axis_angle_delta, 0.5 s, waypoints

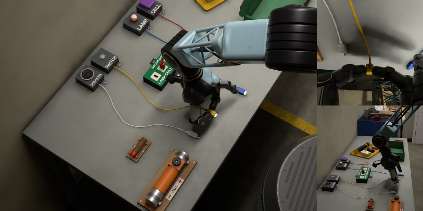R 531 158 53, -37 2 -93, -9 -100 1, 11, tips 0 -20 157, 30 106 171, 0 14 159, -30 98 175. Camera 338 885 1456, 22 -43 -88, -91 -41 -3

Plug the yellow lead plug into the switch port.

position: 3.3 -1.1 5.3; rotation: 0.48 -0.65 0.59 21.6; gripper: 0.0; thumb: 0.0 1.4 -0.8; index: 0.0 -0.3 0.0; middle: 0.0 -2.2 -1.4; ring: 0.0 -0.4 0.1
